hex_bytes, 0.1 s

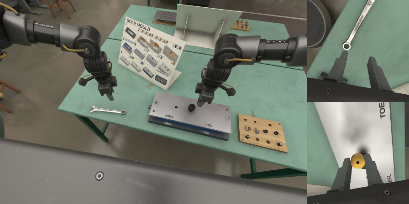R 225 565 348, 0 100 0, -25 0 -97, 25. L -207 565 389, 0 100 0, -14 0 99, 38. Base. Head 9 59. Camera 1513, 0 85 52, 100 0 0

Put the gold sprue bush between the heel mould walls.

6E1811836800800800FFF800800800800800800A72800800800800800
